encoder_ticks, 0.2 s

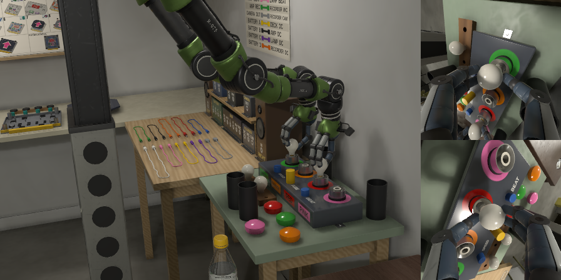R joints -20 30 50 3 -69 165, 568 -55 127, -39 -26 -88, -73 -49 47, 36, tips 0 -27 145, 12 26 146, -12 26 146. L joints -6 26 58 -3 -72 -166, 570 163 128, -47 -6 -88, 87 12 -47, 37, tips 0 28 145, 12 -26 146, -12 -26 147. Torso joints 815. Base. Camera -149 -1471 713, 24 92 -30, 96 -27 -6
1820,2394,2615,2081,1266,3930,36,0,-27,145,12,26,146,-12,26,146,1984,2338,2709,2013,1229,162,37,0,28,145,12,-26,146,-12,-26,147,815,0,0,2048

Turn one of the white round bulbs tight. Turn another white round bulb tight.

1820,2395,2615,2078,1268,3941,21,0,-20,143,12,20,144,-12,19,145,1983,2337,2712,2017,1231,152,22,0,19,143,12,-21,145,-12,-20,145,815,0,0,2048
